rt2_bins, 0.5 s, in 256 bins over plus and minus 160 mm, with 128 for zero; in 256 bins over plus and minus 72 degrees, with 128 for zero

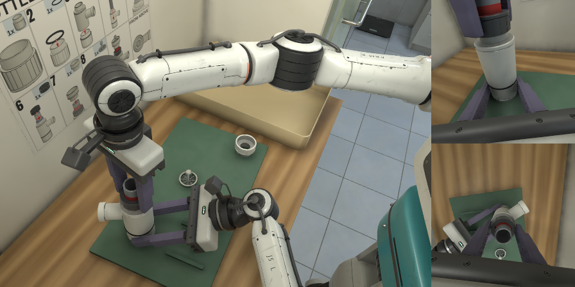R 596 -44 157, 0 0 -100, 88 -48 0, 54. L 592 -45 31, 90 13 -42, 15 -99 0, 57. Base. Camera 423 278 711, 7 -65 -75, -98 -18 7

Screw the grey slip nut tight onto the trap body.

0 128 128 128 128 128 148 129 128 128 128 128 128 128 161 128 128 128
